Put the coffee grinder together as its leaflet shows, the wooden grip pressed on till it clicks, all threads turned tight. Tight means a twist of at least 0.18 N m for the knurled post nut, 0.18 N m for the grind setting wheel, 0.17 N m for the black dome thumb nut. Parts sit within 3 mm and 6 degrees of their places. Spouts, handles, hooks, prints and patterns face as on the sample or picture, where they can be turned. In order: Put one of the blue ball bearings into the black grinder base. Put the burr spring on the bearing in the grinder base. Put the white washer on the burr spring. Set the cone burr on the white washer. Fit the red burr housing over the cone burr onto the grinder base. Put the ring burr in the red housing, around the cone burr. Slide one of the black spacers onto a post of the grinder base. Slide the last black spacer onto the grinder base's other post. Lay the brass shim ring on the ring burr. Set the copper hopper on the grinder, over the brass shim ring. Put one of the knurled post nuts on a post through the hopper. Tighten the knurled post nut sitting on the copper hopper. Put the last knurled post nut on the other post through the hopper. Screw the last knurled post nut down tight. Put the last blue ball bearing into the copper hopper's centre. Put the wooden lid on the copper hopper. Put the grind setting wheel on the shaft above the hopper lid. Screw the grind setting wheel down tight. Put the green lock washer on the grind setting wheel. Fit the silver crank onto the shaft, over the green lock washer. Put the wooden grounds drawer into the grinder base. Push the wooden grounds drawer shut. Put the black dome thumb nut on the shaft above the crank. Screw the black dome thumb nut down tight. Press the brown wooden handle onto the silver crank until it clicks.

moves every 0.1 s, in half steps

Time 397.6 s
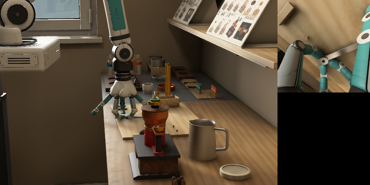C513 R485622665500600500510500401021t500481632i613464629m511516632r490515632l387463630e459461657

Rt500504500m497497500r502497500
Rt500499500m501500500r499500500
Rt500502498i498500501m499497498r501499498l501500501
Rt500506495i495501504m497495496r503496496l504501504
Rt500508494i494502505m496493495r504494495l507502506
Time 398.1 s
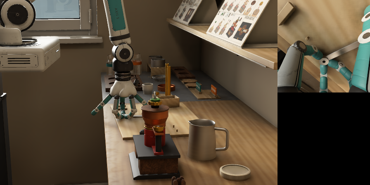C513 R485622665500600500510500401017t500484631i610464631m510514632r491512631l388464630e459461657

Ri494502505l507502506
Rt500505497i494502505m498495497r501497499l506502505
Ri494502505l506502505
Ri494502505l506502505
Ri494502505m499495498r501497499
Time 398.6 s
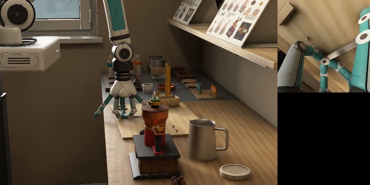C513 R485622665500600501510501401015t500484631i607465635m509514631r492511630l398467639e459461657

R499496499
R499480499t500506497i494502505m498494497r502496498
R500460497t500505497i494502505m499495497r501497498
R512430495499504501500t500506497m499494497
R522404491497508500500t500506496r501497499
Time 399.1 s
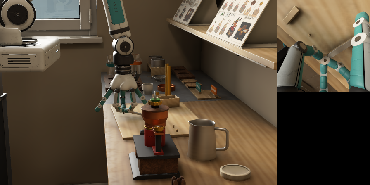C513 R486614664500600500509500400014t500484632i600467640m509513632r492510630l401467640e453455655

R528388486497514500500t500507495m498493496r502497499
R531380483497520500500t500509493m497493495r502497498
R534378478497522500500m497492495r503496498
R535380474496526498500i499500500
R537382469496528498500m497492494
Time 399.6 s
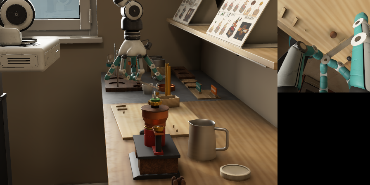C513 R495581659500600497490497401013t500484633i599468640m509513632r493510630l401467640e431441647

R539382465496530498500t500510492i498501501r502496497
R539386457496532498500i495502503
R540390448496532498500
R541394441495532497500
R542400433495534497500
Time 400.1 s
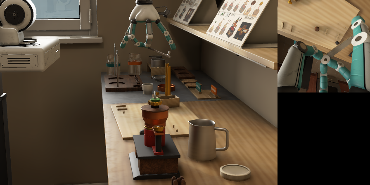C513 R507550647501600493461494408013t500484633i594470643m509513632r493510630l401467640e418436642

R541408423495536497500i498501501r502497498
R542416414495536497500
R541428405493536495500
R538440393495534494500i498500501m498491494
R535456386495534494500
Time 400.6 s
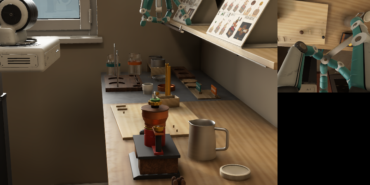C513 R518529622501599489432493427013t500484633i592470644m509513632r493510630l401467640e420437638

R529470380495534494500
R524486377495534494500
R517496375495532494500
R508510374495530494500
R501520375495528494500
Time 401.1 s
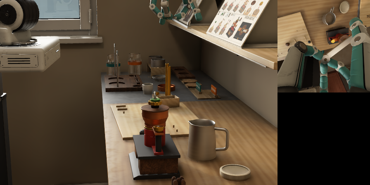C513 R524526588502599485412494452013t500484633i591470645m510513632r493510630l401467640e429440629

R491530376495526494500
R481536380495524494500t500510491r501497499
R466540390495522494500
R456540405496518496500
R449532428496512496500
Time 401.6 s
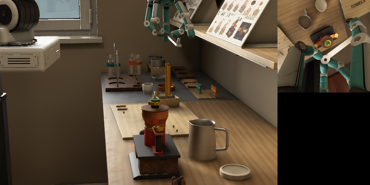C513 R518536557502598481404497473013t500484633i591470645m510513632r493510630l401467640e433444619

R450528451497506497500
R465532473
R479544489
R492568497
R497588500
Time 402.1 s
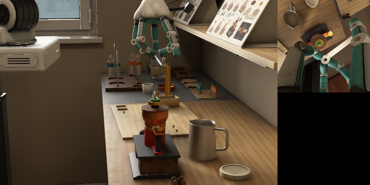C513 R510549549503598480403498476013t500484633i591470645m510513632r493510630l401467640e433445615

R499590501500502500500
R497578503
R496558501
R496536501t500511491r500497500
R497516503
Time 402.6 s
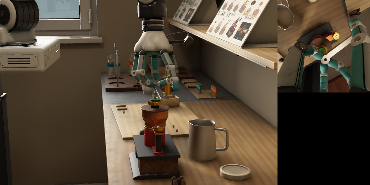C513 R510568549502598480403498477014t500484633i591470645m510513632r493510631l401467640e439450610

hold
hold
hold
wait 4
R497502503497516500500
R497508503497530500500
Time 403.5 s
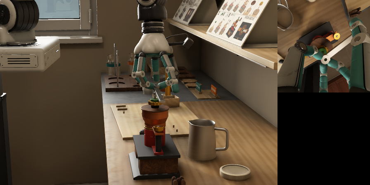C513 R510569549502598479402498482013t500484633i591470645m510513632r493510631l401467640e440451610

R498520504499524499500
R499528501499512499500t500511490m499490494
R499526501
R499518501
R497512503
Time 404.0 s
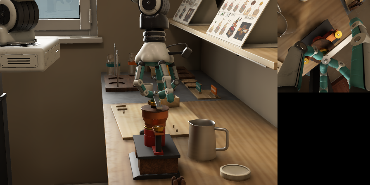C513 R510575550500598479400498493014t500485632i591470645m511513632r493510632l401467640e443453609

Rt500510492m497491495r501498498
hold
hold
R499498501500500500500
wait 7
Rt500507495m497493497r501499499
